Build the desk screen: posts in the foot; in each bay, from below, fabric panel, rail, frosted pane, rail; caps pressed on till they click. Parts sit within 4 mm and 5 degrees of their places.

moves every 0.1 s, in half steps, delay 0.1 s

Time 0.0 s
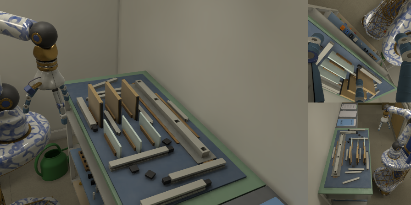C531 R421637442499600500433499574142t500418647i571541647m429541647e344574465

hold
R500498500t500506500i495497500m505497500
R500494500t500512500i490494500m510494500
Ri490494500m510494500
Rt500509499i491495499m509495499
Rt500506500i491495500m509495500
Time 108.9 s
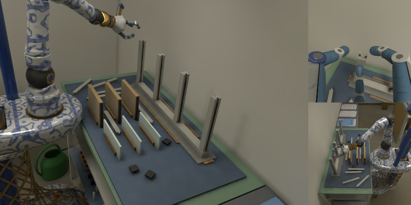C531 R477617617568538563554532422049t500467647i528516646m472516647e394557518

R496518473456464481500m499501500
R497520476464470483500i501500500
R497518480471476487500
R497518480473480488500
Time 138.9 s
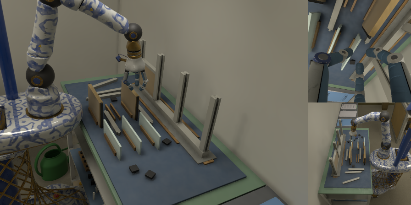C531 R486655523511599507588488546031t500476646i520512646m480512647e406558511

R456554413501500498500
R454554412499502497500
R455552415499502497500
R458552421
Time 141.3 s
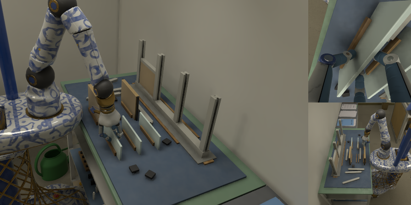C531 R467696485515599508588483545015t500484647i514508646m488507646e420564498

Ri496498500m504497500
R500500500i496498500m505497500
Ri496498500m505497500
Ri496498500m505497499
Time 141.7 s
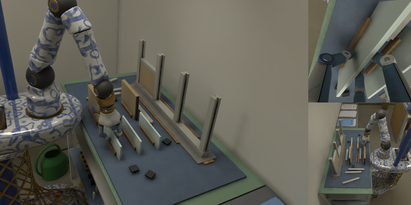C531 R467696485515599508587483545010t500482647i510506646m492505647e420564498

Ri496498500
Ri496497500m503498499
Ri499499500
Rt500513494i485491489m517490488
Rt500524486i472484475m530483473
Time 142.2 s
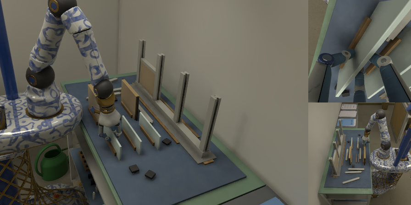C531 R467696485515599508588483545007t500481647i507504648m494504648e420564498

Rt500531479i465480463m537479460
R500498500t500530480i466481465m536480462
R500488500
R502476501m535480463
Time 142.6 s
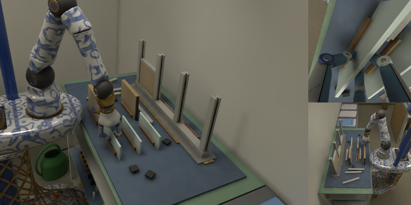C531 R467696485515599508588483545001t500485645i506502645m496502646e420564498

R503460506
R507444513
R513434527
R523426542
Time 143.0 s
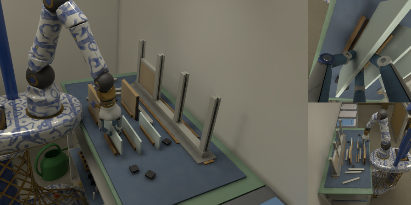C531 R468687486515599508587483545001t500485645i506502645m496502646e414561502

R531428560
R537434574
R542440582
R545442585
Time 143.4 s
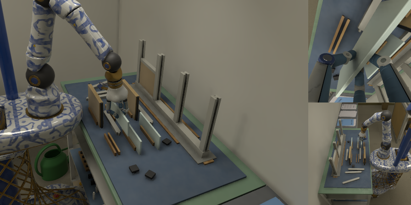C531 R473674497515599508588483545001t500485645i506502645m496502646e404558507

R544442587
R541442588
R540440587
R538440586
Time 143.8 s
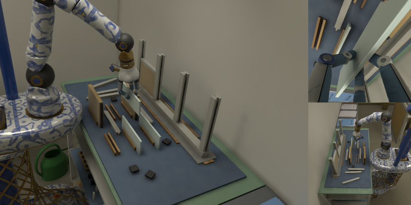C531 R484659518515599507588484545001t500485645i506502645m496502646e403558511

R537440588
R537438588
R533436586
R531434587
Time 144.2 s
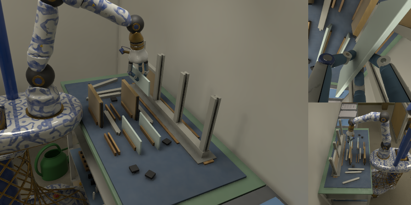C531 R491647535514599507588484545001t500485645i506502645m496502646e408559514

R526436587
R523434587500500500500
R521434588
R519436587
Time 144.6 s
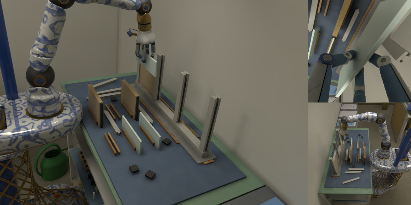C531 R498630557514599507588484545001t500485645i506502645m496502646e415561520

R515442590
R513450593
R509464598
R507478597
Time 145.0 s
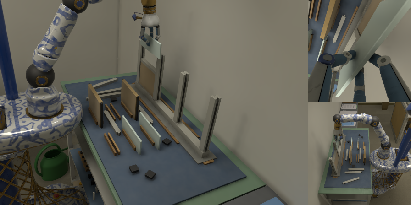C531 R502617577514599507588484545001t500485645i506502645m496502646e425568529

R505490584
R504498568
R503498549
R502500530
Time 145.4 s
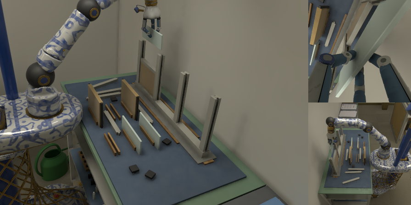C531 R503614596514599507588484545001t500485645i506502645m496502646e434578543

R501500512
R501498503
hold
hold
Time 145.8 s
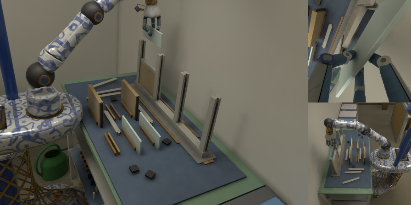C531 R503614600514599507588484545001t500485645i506502645m496502646e436582547

R500514500495502502500
R500528500492504502500
R499526502494504503500
R500514500496502503500
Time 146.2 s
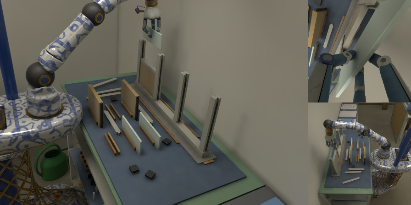C531 R503617600514599503588486545001t500485645i506502645m496502646e437583548

R501510498498500504500
R500510500
R498510504
R497508505499500502500
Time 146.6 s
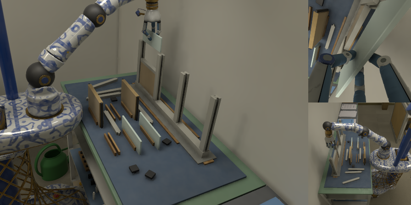C531 R503620600511599502589489544001t500485645i506502645m496502646e438585549

R498508504
R501510503
R501508498504500502500
R501506494505500503500
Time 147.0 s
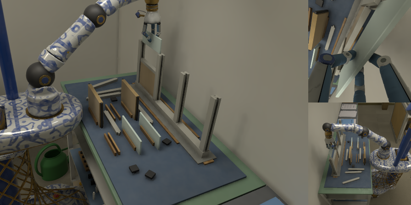C531 R503623601511599501589490544001t500485645i506502645m496502646e438585549

hold
hold
hold
hold
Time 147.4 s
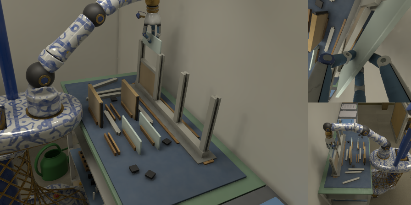C531 R503624601509600503589490544001t500485645i506502645m496502646e438584548

hold
hold
R500510500502500501500
R501524498
R499544497
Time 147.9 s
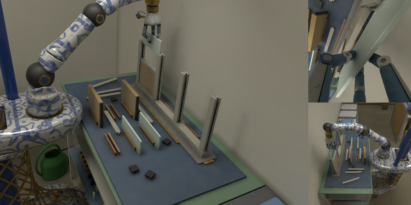C531 R503625601509599504589490544001t500485645i506502645m496502646e438584547

R499562497502500501500
R499568497
R498564499
R500548500
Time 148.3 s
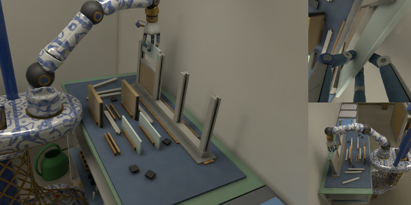C531 R503638600509600505589490544001t500485645i506502645m496502646e436581544

R500530500
R500516500
R498510499
hold
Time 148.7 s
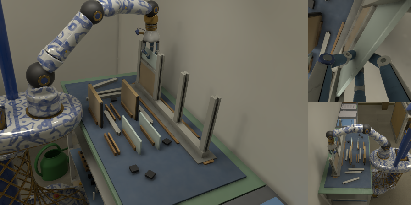C531 R503646600509600505589490544001t500485645i506502645m496502646e436580544

hold
R500498500
hold
R500500500t500522487i473485476m529484474
R500502500t500508496i490494493m511494493
Rt500499500i501500500m499500500
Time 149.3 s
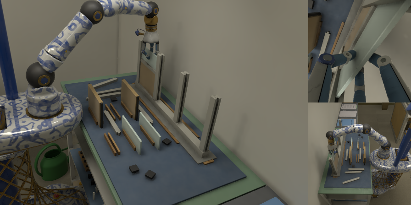C531 R503647600509600505589490544001t500485645i506502645m496502646e436580544

Rt500499500i501500500m499500500
R498502499t500499500i501501500m499501500
Rt500499499i501501499m498501499
Rt500494500i505503500m494503500
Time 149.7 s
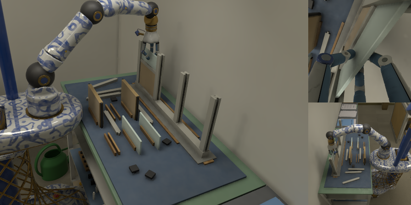C531 R503647600509600505589490544007t500482646i508504646m494504647e436580544

Rt500488500i512507500m484509499
Rt500490501m482509499
Rt500495501i509505501m489506500
Rt500501501i504503501m496502501
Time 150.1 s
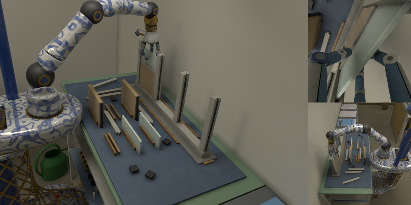C531 R503647600509600505589490544028t500472646i516509646m483510646e436580544

R500492500t500495501i508505501m494504501
R500480500t500492500i510506500m492505500
R498464499t500493500
R496448500500498500500t500498500
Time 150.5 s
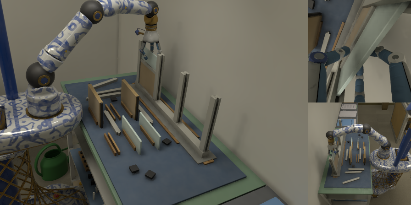C531 R503645600509600505589490544044t500468647i524514647m475515646e436580544

R482438499500492500500m498501500
R465432497500486500500
R444442495499478502500
R424464493499468502500
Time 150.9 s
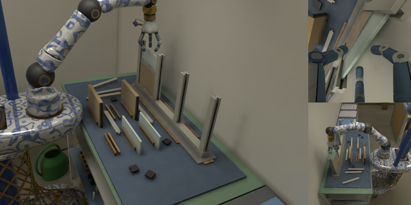C531 R499632600509599506587490549053t500466647i530517646m470517646e433577543

R412490494499462502500
R403514495499458502500
R402534497499456502500
R403550498499456502500
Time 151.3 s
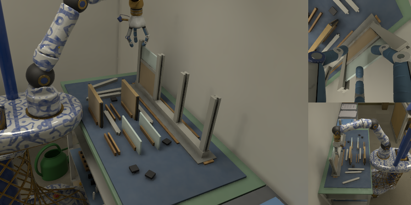C531 R480629599507600507570490571053t500466647i530517646m470517646e421567535

R406560502499454502500
R410566506499452502500
R416570512499448502500
R421574517499444502500
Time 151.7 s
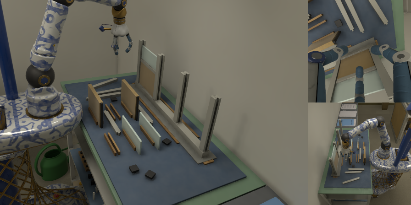C531 R459642599504600509540491591053t500466647i530517646m470517646e411562529

R429576523499444502500
R437580532500440500500e526514523
R450584539500438500500
R461586547502438501500
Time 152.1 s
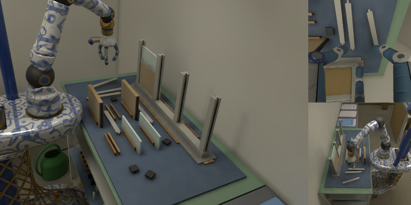C531 R443660605499600508496492600053t500466647i530517646m470517646e412563532

R472586553502438501500
R483582557500440500500
R490576556500444500500
R497564548501454498500
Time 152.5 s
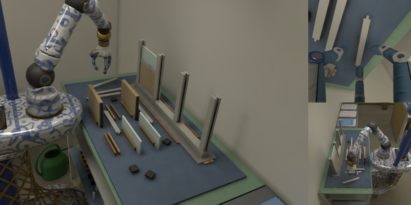C531 R436677614495600507456492589053t500466647i530517646m470517646e424573545

R500546534503466499500
R501528523503478499500
R502516513501490498500
R502506505501496498500
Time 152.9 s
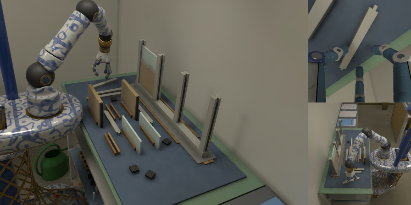C531 R435690624493600505428491569053t500466647i530517646m470517646e430582554

hold
hold
hold
hold
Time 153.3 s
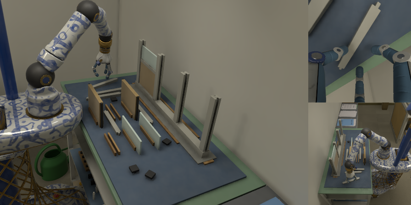C531 R435691625494600505427492568053t500466647i530517646m470517646e430583555

R500506500
R500514500
R501526498
R501536498t500503500i498499500m502499500
R500540500t500505500i496498500m503498500
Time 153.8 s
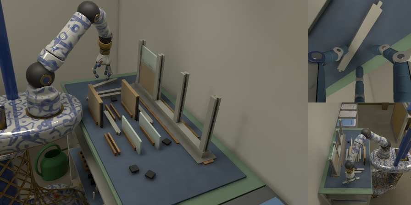C531 R435694625494600505427492568053t500466647i530517646m470517646e431584556

R500538500t500505500
R500528500t500505500i496498500m503498500
R501518498t500501500i496498500m503498500
Rm503498501
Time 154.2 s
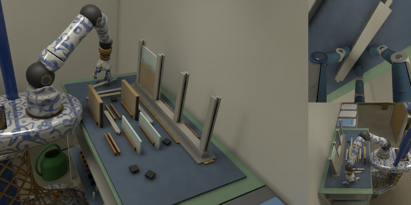C531 R435702625494600505427492568044t500471647i526515646m473515646e432588559

Rt500499500i496498501m503498501
Ri496498500m504498500
Ri496498500m505497500
Ri495497500m505497500
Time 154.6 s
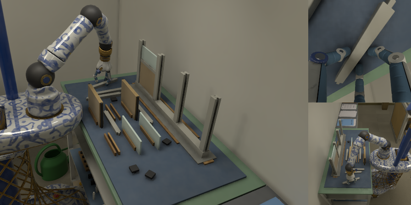C531 R435703625494600505427492568038t500471647i522513647m477513647e433588559

Ri496497500m505498500
Ri496497500m505497500
Ri495497500m505497500
Ri495497500m505497500
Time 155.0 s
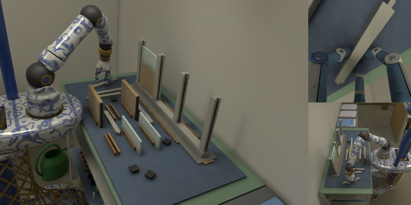C531 R435703625494600505427492568030t500471647i517510647m482510647e433588559

Ri495497500m505497500
Ri495497500m505497500
Ri495497500m505497500
Ri494497499m506497499
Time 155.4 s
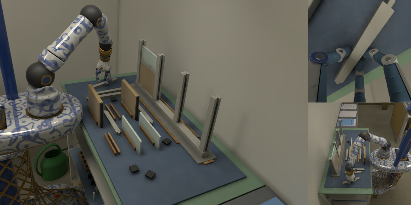C531 R435703625494600505427492568023t500471647i513507647m487507647e433588559

Ri494496499m506496499
Ri494496499m506496499
Ri495496499m505496499
Rt500508497i491494494m509494494
